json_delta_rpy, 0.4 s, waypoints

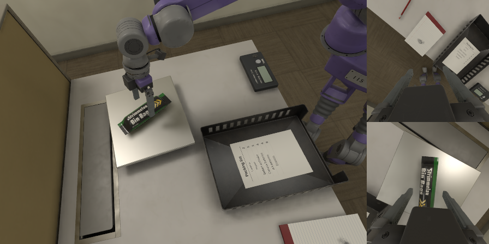R 538 -632 866, 16 -5 -98, -30 -95 0, 80. L 496 -5 1015, 0 0 -100, 0 -100 0, 80. Camera 759 -262 1428, -36 -34 -87, -55 83 -10

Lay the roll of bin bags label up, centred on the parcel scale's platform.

{"right": {"position": {"x": -37.0, "y": 12.3, "z": 73.9}, "rotation": {"roll": -0.2, "pitch": -0.1, "yaw": 0.5}}, "left": {"position": {"x": -0.3, "y": 0.1, "z": 0.2}}}
